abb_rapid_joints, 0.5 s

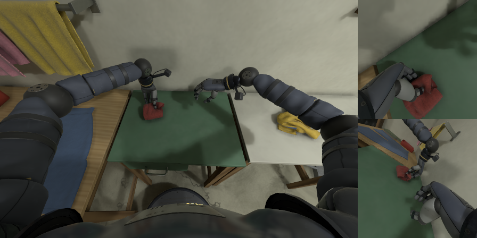R joints 62 51 -67 92 110 -47 -48, 568 -145 892, 11 29 -95, 33 89 31, 31, tips 15 24 124, 21 70 125, 4 70 125, -12 70 122, -28 72 110. L joints 82 22 -93 69 81 -78 51, 591 99 832, -52 -3 -85, -85 -4 52, 12, tips 17 -35 124, 21 -62 126, 4 -62 126, -13 -61 121, -28 -61 109. Torso joints 642. Base. Head -3 54. Camera 123 -5 1344, 59 -4 -81, -6 -100 0
T_ROB_R: MoveAbsJ [62.2,51.5,-67.3,92.1,110.3,-47.2,-47.6], vmax, fine, tool0;
T_ROB_R: g_MoveTo 30.7;
T_ROB_R: Set_thumb [14.8,24.2,124.0];
T_ROB_R: Set_index [20.9,69.8,125.4];
T_ROB_R: Set_middle [4.0,69.9,125.2];
T_ROB_R: Set_ring [-12.4,70.0,121.9];
T_ROB_R: Set_little [-28.0,71.8,109.5];
T_ROB_L: MoveAbsJ [82.0,21.7,-92.7,68.9,80.6,-78.3,51.2], vmax, fine, tool0;
T_ROB_L: g_MoveTo 12.3;
T_ROB_L: Set_thumb [17.3,-34.7,124.0];
T_ROB_L: Set_index [20.8,-61.9,125.6];
T_ROB_L: Set_middle [3.9,-62.0,125.8];
T_ROB_L: Set_ring [-12.6,-60.6,121.2];
T_ROB_L: Set_little [-27.7,-61.3,109.3];
Set_torso [641.9];
Set_base [0.0,0.0,0.0];
Set_head [-3.4,53.9];

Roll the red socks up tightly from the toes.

T_ROB_R: g_MoveTo 31.0;
T_ROB_R: Set_thumb [14.9,24.5,124.0];
T_ROB_R: Set_index [20.8,69.9,125.4];
T_ROB_R: Set_middle [4.0,69.6,125.1];
T_ROB_R: Set_ring [-12.4,69.8,121.9];
T_ROB_R: Set_little [-27.9,71.7,109.5];
T_ROB_L: MoveAbsJ [82.8,26.2,-94.5,80.7,67.7,-71.7,62.4], vmax, fine, tool0;
T_ROB_L: g_MoveTo 34.7;
T_ROB_L: Set_thumb [13.2,-17.8,123.6];
T_ROB_L: Set_index [20.8,-69.9,125.1];
T_ROB_L: Set_middle [3.8,-69.9,124.9];
T_ROB_L: Set_ring [-12.5,-70.2,121.3];
T_ROB_L: Set_little [-27.8,-72.4,109.3];
Set_base [0.1,0.0,0.0];
Set_head [-3.3,53.8];
